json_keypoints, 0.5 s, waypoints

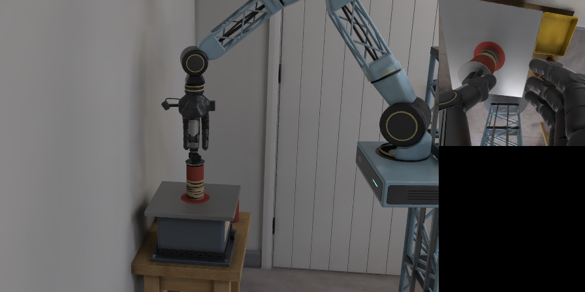R 703 -66 324, -1 0 -100, -3 -100 0, 48, tips 0 -37 175, 30 35 178, 0 35 178, -30 35 178. Camera 627 1778 952, 0 -95 -32, -100 0 1
{"arm": {"points": [703.4, -66.0, 443.7, 703.8, -31.7, 323.7, 701.6, -100.0, 323.6], "thumb": [0.0, -37.2, 175.5], "index": [30.3, 34.8, 178.1], "middle": [0.0, 34.6, 177.8], "ring": [-30.3, 34.8, 178.1]}}

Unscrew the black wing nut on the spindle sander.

{"arm": {"points": [710.0, -13.1, 443.6, 710.8, 20.1, 323.5, 708.2, -47.2, 323.8], "thumb": [0.0, -36.0, 175.8], "index": [30.3, 35.0, 178.0], "middle": [0.0, 34.7, 177.6], "ring": [-30.3, 35.0, 178.0]}}
